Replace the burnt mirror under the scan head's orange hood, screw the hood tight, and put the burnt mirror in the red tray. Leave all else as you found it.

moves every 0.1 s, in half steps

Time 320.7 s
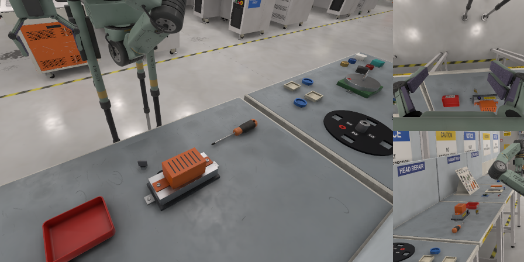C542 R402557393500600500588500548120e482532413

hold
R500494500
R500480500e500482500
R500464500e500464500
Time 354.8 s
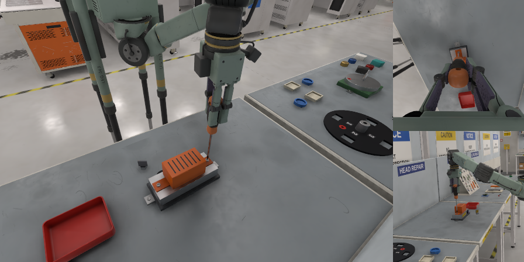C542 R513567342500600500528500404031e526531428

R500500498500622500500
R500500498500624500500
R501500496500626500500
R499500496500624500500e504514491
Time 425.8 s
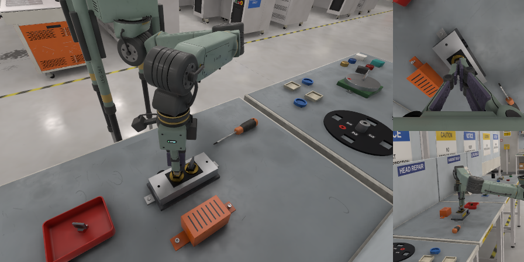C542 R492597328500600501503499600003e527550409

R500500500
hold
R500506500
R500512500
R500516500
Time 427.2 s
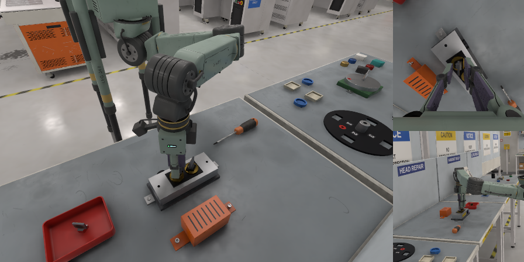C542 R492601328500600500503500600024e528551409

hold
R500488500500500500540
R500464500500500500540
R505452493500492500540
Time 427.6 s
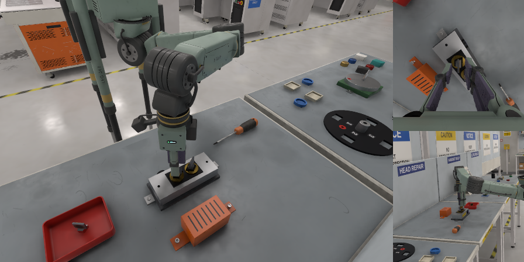C542 R492596328500600500503500600031e527550409

R516458479500480500540
R533478453500466500539
R551496424500454500500
R565512405500444500500
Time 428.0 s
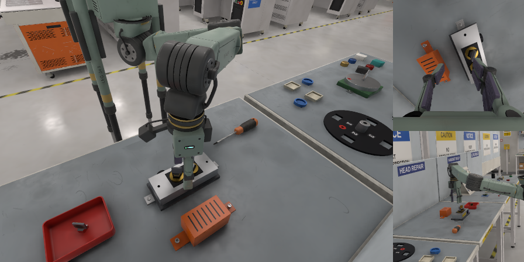C542 R500592316500600501477499597066e524547404

R568532399500440500500
R557546415498448498500
R539554444498462498500
R519542473498478498500
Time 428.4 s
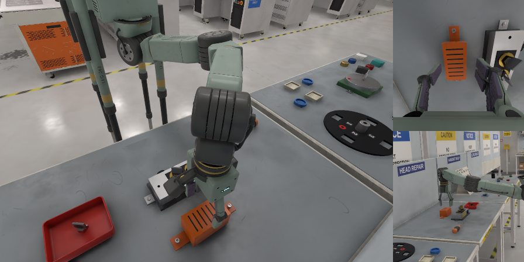C542 R510601302499600501447498585074e516551391

R508522489
hold
hold
R500526500
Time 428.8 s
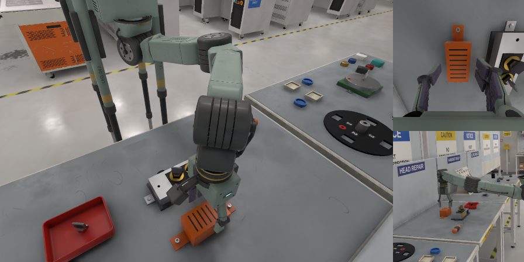C542 R510603301500600500445499584074e516552390

R500550500
R500556500
R500542500
R500522500
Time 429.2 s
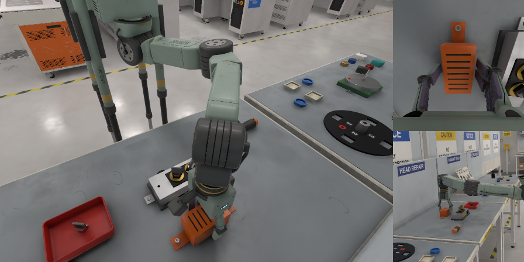C542 R510613301500600501445499584074e518557391

hold
R500500500
R500500500498498500476
hold
R500500500500500500500
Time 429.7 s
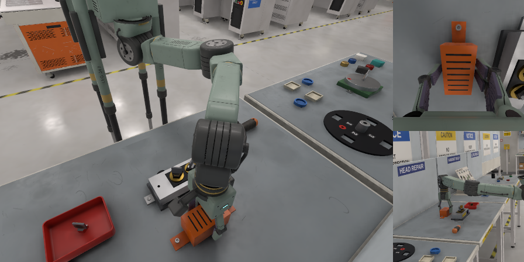C542 R510613301500600500444500583070e518557391

hold
hold
hold
hold
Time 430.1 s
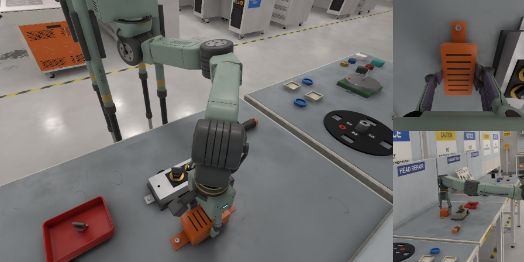C542 R510613301500600500445500583056e518557391

hold
R500500500500500500490
hold
hold
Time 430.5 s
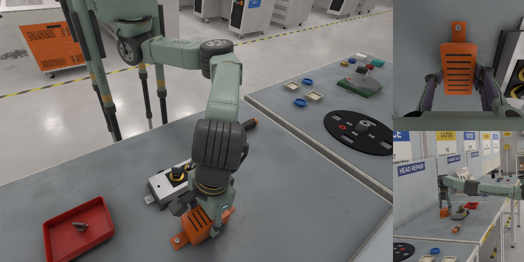C542 R510613301500600500445500583055e518557391

hold
hold
R500486500
R500470502
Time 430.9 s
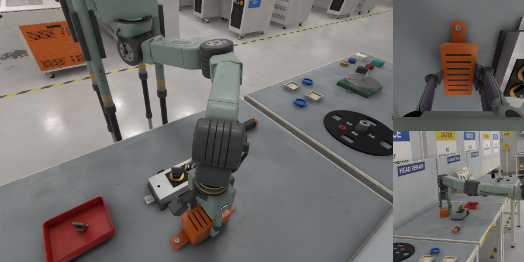C542 R510612301500600500445500583055e518557391

R494442511
R488424528
R475412554
R464416581e531462563
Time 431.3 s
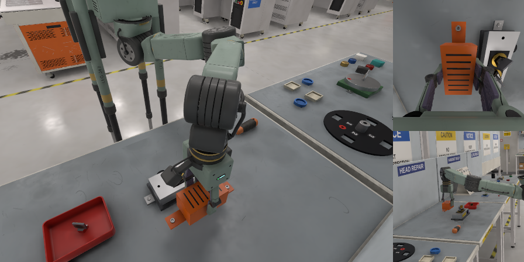C542 R507596309500600499445501583055e520550396

R454428599e536466578
R453448605
R460476590
R471500566
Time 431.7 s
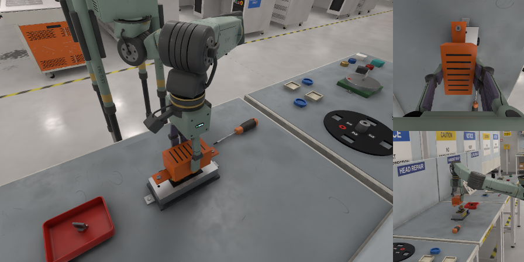C542 R498588328501600499445501583055e526544411

R485530536
R493550513
R498560502
R500552500
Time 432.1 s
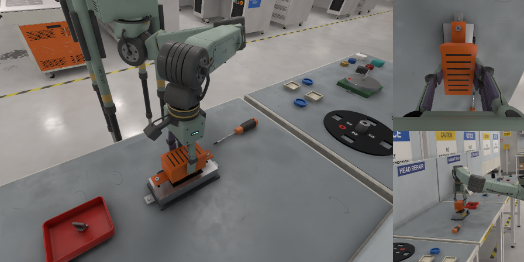C542 R497598331500600500445500583055e529547414

R500530502
hold
hold
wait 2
R500500498
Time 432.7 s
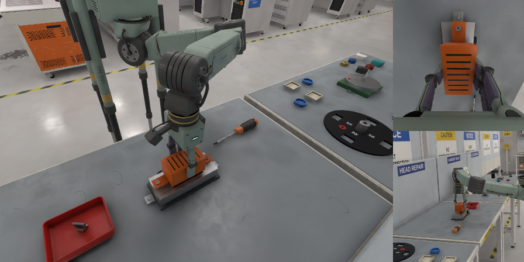C542 R496600331500600500445500583055e529549415

R500502498
R500506500
R502510500
R502510500
